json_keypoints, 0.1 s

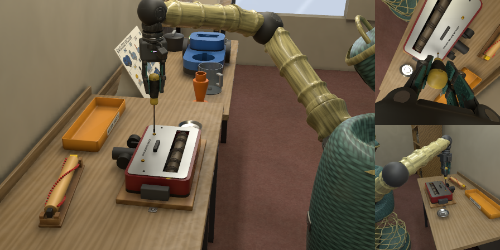R 678 -288 209, -1 1 -100, 96 28 -1, 31. Camera 432 1051 744, 9 -89 -44, -99 -11 2
{"arm": {"points": [678.7, -288.7, 328.5, 653.4, -294.9, 208.7, 702.1, -280.9, 208.4]}}

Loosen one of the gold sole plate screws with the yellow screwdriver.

{"arm": {"points": [678.1, -286.7, 329.2, 657.3, -282.9, 209.3, 697.8, -290.1, 209.1]}}
